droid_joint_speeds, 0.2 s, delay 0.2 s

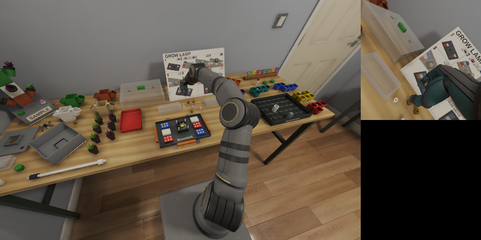R joints 37 44 46 66 -26 44 -7, 648 -58 119, 0 0 -100, 98 18 0, 14, tips 13 21 104, 13 58 105, 5 36 62. Torso joints 453. Base. Camera 16 138 604, 65 -18 -74, -26 -96 0

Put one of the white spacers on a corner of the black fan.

[-0.08, 0.20, -0.19, 0.16, -0.09, -0.39, 0.04, 0.83, 0.000, 0.000, 0.000, 0.000, 0.000, 0.000, 0.000, 0.000, 0.000, 0.000, 0.000, 0.000, 0.00]
